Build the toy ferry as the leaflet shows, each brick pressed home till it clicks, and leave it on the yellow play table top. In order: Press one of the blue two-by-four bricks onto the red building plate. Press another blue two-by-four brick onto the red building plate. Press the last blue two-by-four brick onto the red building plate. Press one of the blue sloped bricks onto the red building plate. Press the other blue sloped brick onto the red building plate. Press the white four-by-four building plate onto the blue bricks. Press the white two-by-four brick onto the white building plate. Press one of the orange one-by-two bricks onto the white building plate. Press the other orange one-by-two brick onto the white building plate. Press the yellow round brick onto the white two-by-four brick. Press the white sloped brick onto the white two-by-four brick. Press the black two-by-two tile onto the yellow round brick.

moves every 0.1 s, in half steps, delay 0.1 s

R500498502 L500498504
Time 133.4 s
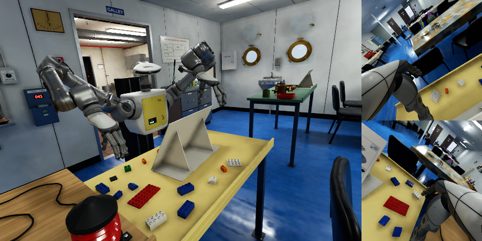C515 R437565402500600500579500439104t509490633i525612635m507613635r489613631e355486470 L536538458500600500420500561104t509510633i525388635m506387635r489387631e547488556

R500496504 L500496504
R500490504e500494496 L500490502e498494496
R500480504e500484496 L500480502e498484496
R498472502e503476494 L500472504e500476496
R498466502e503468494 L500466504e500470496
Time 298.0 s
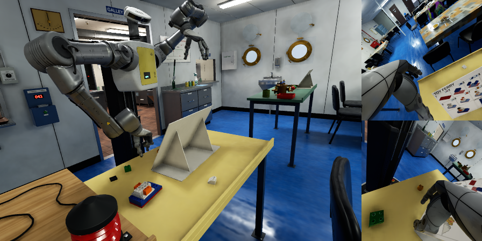C515 R452595462501600502534498594029t513518633i516582635m507547580r490544571e409480395 L525483508493599508415490551104t509510633i525388635m506387635r489387631e543412595

R535510617502490500500
R532510610502490500500
R527512598500490502500
R519516581
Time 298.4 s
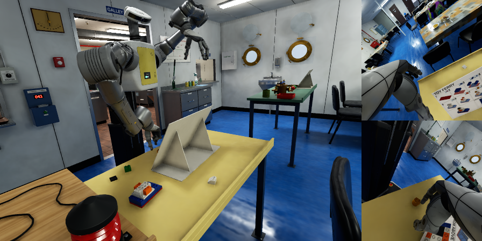C515 R459597483502600503527497596029t513519633i516582635m507547580r490544571e446491397 L525483508493599508415490551104t509510633i525388635m506387635r489387631e543412595

R513518560500496500500
R508518537
R504518521
R501512510
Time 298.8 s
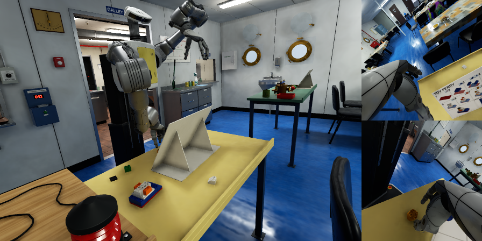C515 R464602499500600503523497597029t513519633i516582635m507547580r490544571e464500405 L525483508493599508415490551104t509510633i525388635m506387635r489387631e543412595

R500506504
hold
R500500502500498500500
hold
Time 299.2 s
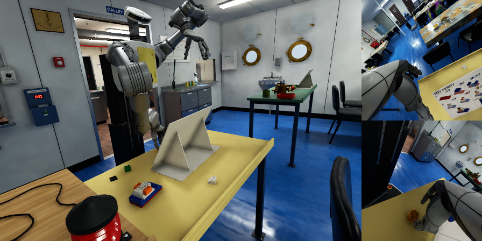C515 R464604500501600503523497597029t513519633i516582635m507547580r490544571e465503405 L525483508493599508415490551104t509510633i525388635m506387635r489387631e543412595

hold
hold
R498506500
R496514498500500498500
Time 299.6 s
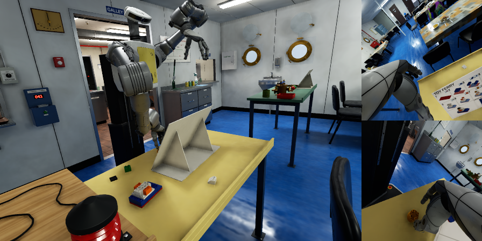C515 R464604500501600503522497597029t513519633i516582635m507547580r490544571e465502405 L525483508493599508415490551104t509510633i525388635m506387635r489387631e543412595

R496524500
R498530502
R500528502
R500522502
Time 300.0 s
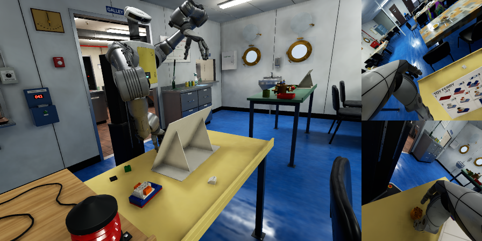C515 R464610499501600503522497597029t513519633i516582635m507547580r490544571e462507406 L525483508493599508415490551104t509510633i525388635m506387635r489387631e543412595

R500514504
R498508502
R498502502
hold
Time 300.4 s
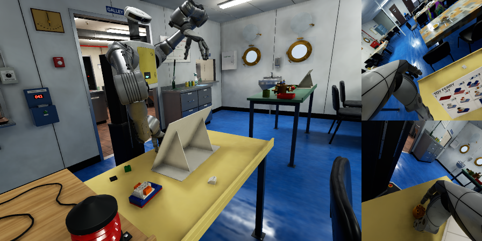C515 R464613499501600503522497597029t513519633i516582635m507547580r490544571e460510406 L525483508493599508415490551104t509510633i525388635m506387635r489387631e543412595

hold
Rt500503500i500497500
Rt501504500i500496500
Ri500496500
Rt500503500i500496500
Rt500503500i500496500
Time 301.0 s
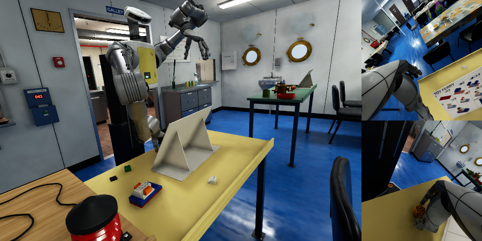C515 R464613499501600503522497597024t514522633i516578635m507547580r490544571e460510406 L525483508493599508415490551104t509510633i525388635m506387635r489387631e543412595

Ri500496500
Rt500503500i500496500
Rt500503500i500496500
Ri500496500
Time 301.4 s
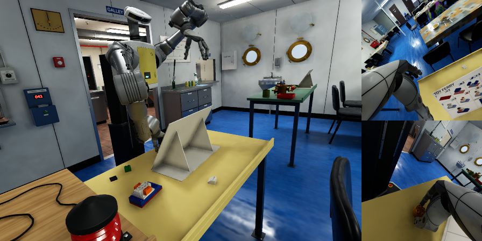C515 R464613499501600503522497597019t514525634i516574635m507547580r490544571e460510406 L525483508493599508415490551104t509510633i525388635m506387635r489387631e543412595

Rt500503500i500496500
Rt500500501i499500500
Rt501514497i502486496m500500498r500500499
Rt503529491i505472489m500500496r500500497
Rt504540483i507462481
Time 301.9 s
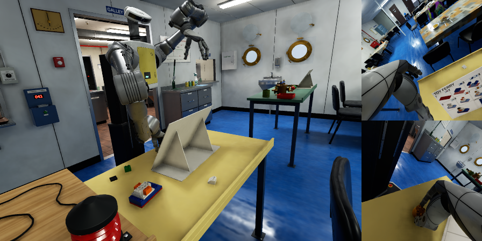C515 R464613499501600503522497597015t515527634i516570635m507547579r490544571e460510406 L525483508493599508415490551104t509510633i525388635m506387635r489387631e543412595

Rt504539484m500500496r500500497
Rt505539483i506462481m500500497r500500497
Rt504539483m500500497r500500497
Rt504539483m500500497r500500497
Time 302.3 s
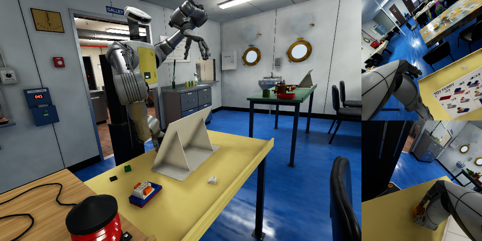C515 R464613499501600503522497597013t515529634i517570635m507547575r490544566e460510406 L525483508493599508415490551104t509510633i525388635m506387635r489387631e543412595

Rt504538483m500500497r500500497
R500492502t504538483m500500497r500501497
R500480502t504538483m500500497r500501497
R496464498500498500500t504538483m500501497
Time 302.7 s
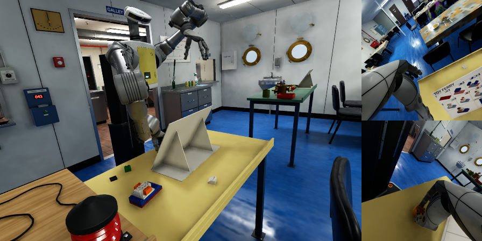C515 R464612499501600503522496597013t515529633i516570635m507547571r490544563e460509406 L525483508493599508415490551104t509510633i525388635m506387635r489387631e543412595

R495448491500494500500t504538483r499501498
R491442473500488500500t504538483
R482448444500482500500t504538484m500501499r499502499
R473460418500474502500t504538484
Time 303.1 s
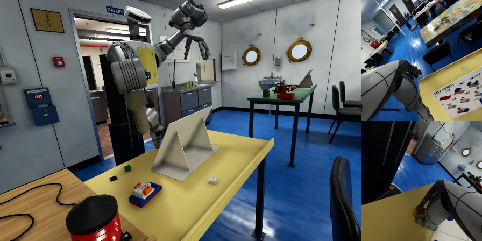C515 R462601495501600504516496599013t515529633i516570635m507548568r489546560e461499403 L525483508493599508415490551104t509510633i525388635m506387635r489387631e543412595

R469476404500470502500t504538483
R469486400500468502500t504538483
R469488400500464502500t504538483
R471488402500462502500t504538483e433458488
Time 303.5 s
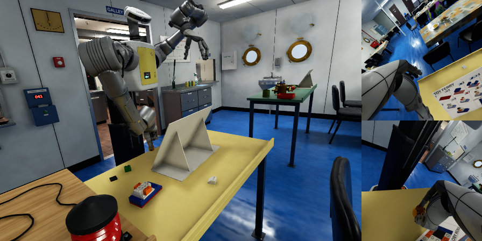C515 R456596474501600504494496600014t515529633i516570635m507549568r489547560e444484395 L525483508493599508415490551104t509510633i525388635m506387635r489387631e543412595

R471488402498462502500t504538484e438466493
R471490402498462502500t504538484e456468497
R471490402498462502500t504538484e478466500
R475490403498462502500t504538483
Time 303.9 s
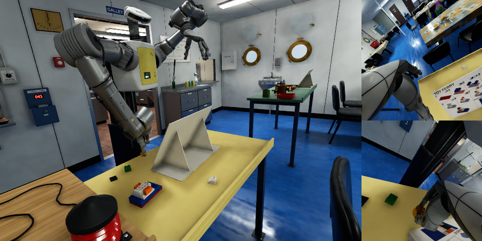C515 R450593453500600504466496594014t515529633i516570635m507549568r489547560e430475393 L525483508493599508415490551104t509510633i525388635m506387635r489387631e543412595

R481490401498462502500t504538483
R491492400498462502500t504538483
R502492398498462502500t504538484
R512494397498462502500t504538484
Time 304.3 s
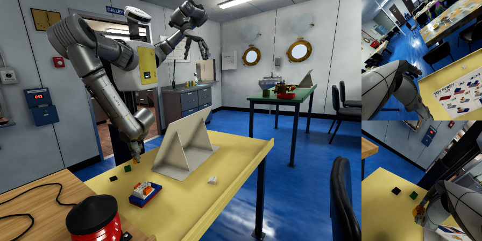C515 R447591432499600504441496581014t515529633i516570635m507549568r489547560e427469394 L525483508493599508415490551104t509510633i525388635m506387635r489387631e543412595

R522496398498464502500t504538483
R529500403498466502500t504538483
R535502407498470500500t503538483
R531506421498476500500t503538484
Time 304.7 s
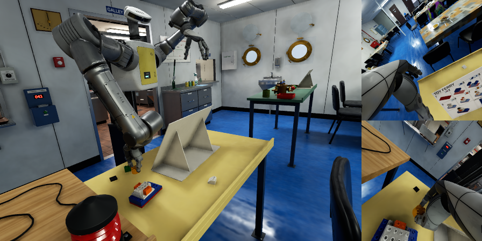C515 R452591410498600504423496563014t515529633i516570635m507549568r489547560e431469394 L525483508493599508415490551104t509510633i525388635m506387635r489387631e543412595

R525512436498482500500t503538484e540516503
R519516456496488500500t503538483e538518502
R511516475496492502500t503538483e528520503
R503514490t503538483
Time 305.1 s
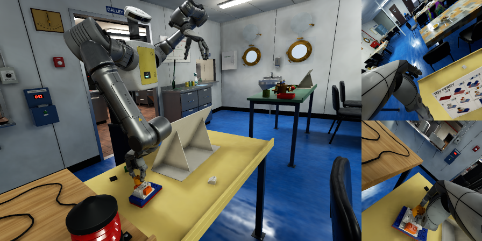C515 R457594398498600504416496554014t515529633i516570635m507549568r489547560e437473394 L525483508493599508415490551104t509510633i525388635m506387635r489387631e543412595

R500508498498498500500t503538483
Rt503538483
Rt503538484
Rt503538484
Rt503538484
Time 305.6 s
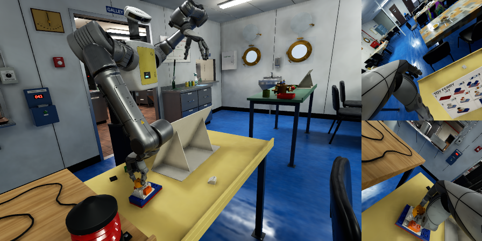C515 R457596397497600503415496553014t515529633i516570635m507549568r489547560e439475394 L525483508493599508415490551104t509510633i525388635m506387635r489387631e543412595

Rt503538483
Rt503538483
R498498502t503538483
Rt503538484
Rt503538484
Rt503538483
Rt503538483
R500500502498498500500t503538483
R500502502498492498500t503538484
R500504502498492498500t503538484
R498506502t502538483
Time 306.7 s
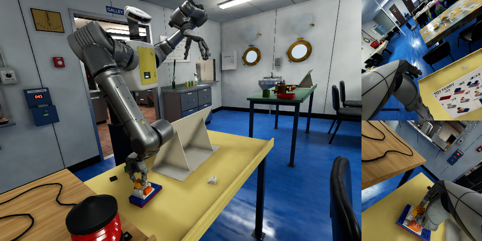C515 R457596397498600502414497551014t515529633i516570635m507549568r489547560e440475394 L525483508493599508415490551104t509510633i525388635m506387635r489387631e543412595

R498506502498498500500t502538483
R498506502t502538483
R500504502t502538484
R500504504t502538484
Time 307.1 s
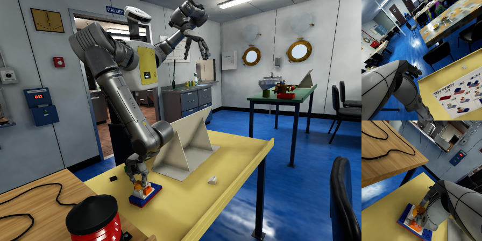C515 R457598396498600501413498549014t515529633i516570635m507549568r488547560e440476394 L525483508493599508415490551104t509510633i525388635m506387635r489387631e543412595

R497506506t502538483
R498508504t502538483
R498510504t502539483
R498516504t502538483
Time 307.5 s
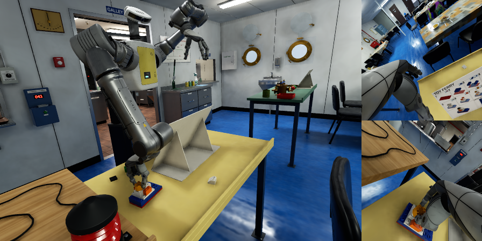C515 R457599397498600501413498549014t515529633i516570635m507549568r489547560e441477394 L525483508493599508415490551104t509510633i525388635m506387635r489387631e543412595

R498518502t502538483
R498516502t504539484
R498518502t504539484
Rt504539484
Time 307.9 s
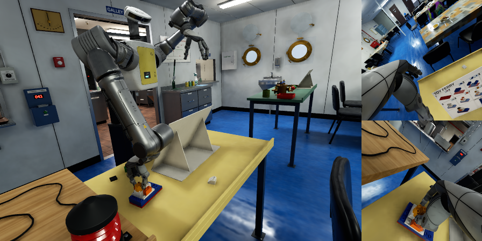C515 R457600397498600501413498549014t515529633i516569634m507549568r489547560e441478394 L525483509493599508415490551104t509510633i525388635m506387635r489387631e543412595

R498510502t504539484
R498500502t504539484
R498496504t504539484
Rt504539484
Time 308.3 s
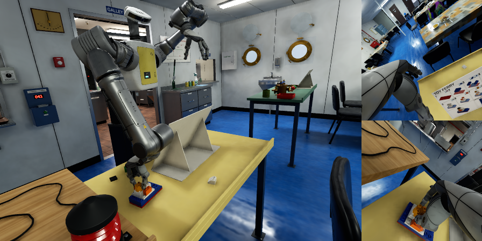C515 R457600397498600501413498549014t515529633i516569635m507549568r489547560e441478394 L525483508493599508415490551104t509510633i525388635m506387635r489387631e543412595

Rt504539484
Rt504539484
Rt504539484
R500498502t504539484
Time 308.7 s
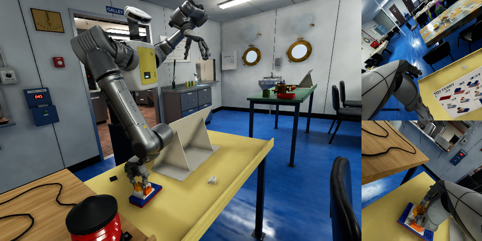C515 R457600397498600501413498549014t515529633i516569635m507549568r489547560e441478394 L525483508493599508415490551104t509510633i525388635m506387635r489387631e543412595

Rt504539484
Rt502521494i504480493
Rt500499500i500499500
Ri500501500
hold
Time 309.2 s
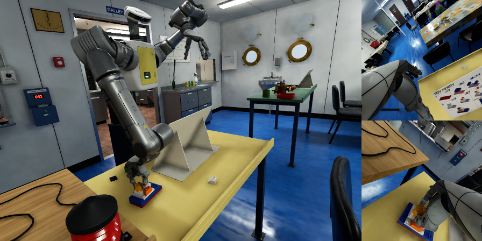C515 R457600397498600501413498549016t515527634i517570635m507549568r489547560e441478394 L525483508493599508415490551104t509510633i525388635m506387635r489387631e543412595

Rt500500499i500501500
hold
Rt500496500i500504500m500500501
Rt499492501i500510500m500499506r500498505
Ri500511500m500498508r500499505
Rt499496501i500507501m499498508r500499506
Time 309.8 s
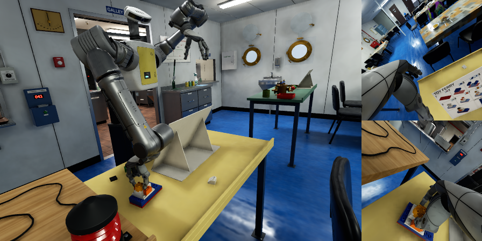C515 R457600397498600501413498549023t514523633i516576635m507548569r489546561e441478394 L525483508493599508415490551104t509510633i525388635m506387635r489387631e543412595

Ri500502500m499500506r501499506
Rt500501500m499500504
Rr500498504
Rm500500502r500499502
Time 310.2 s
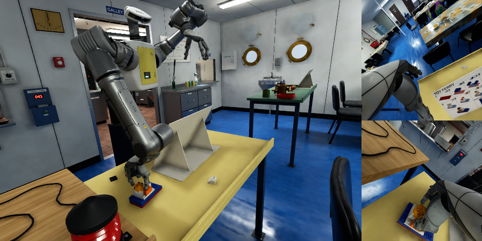C515 R457600397498600501413498549030t513518634i516583635m507547578r489545568e441478394 L525483508493599508415490551104t509510633i525388635m506387635r489387631e543412595

hold
hold
R498484502
R500470502
R506454505500494500500
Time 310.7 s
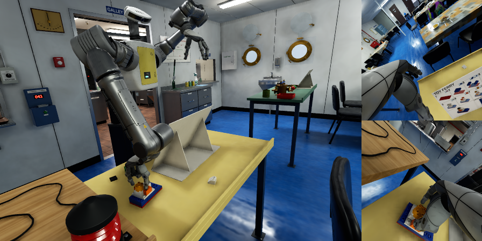C515 R457599397498600501413498549029t513519634i516582635m506547580r489544571e441477394 L525483508493599508415490551104t509510633i525388635m506387635r489387631e543412595

R515444506500488500500
R537448514500478500500
R558460519500468500500
R572476524500460502500
